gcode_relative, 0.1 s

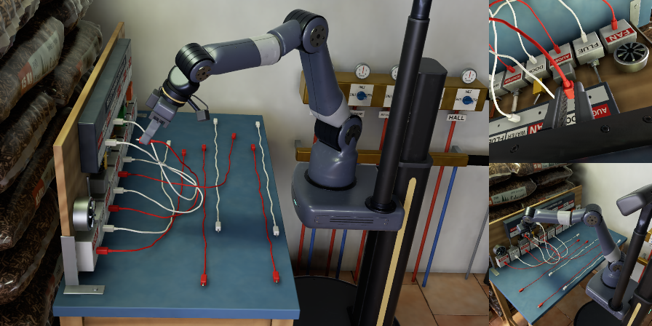R 592 300 288, 49 -6 -87, 11 99 0, 13. Base. Camera 448 1558 900, -7 -88 -47, -100 4 6

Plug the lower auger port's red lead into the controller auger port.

G91 G1 X19.3 Y3.9 Z-10.2 A0.1 B0.3 C2.0 S0.0
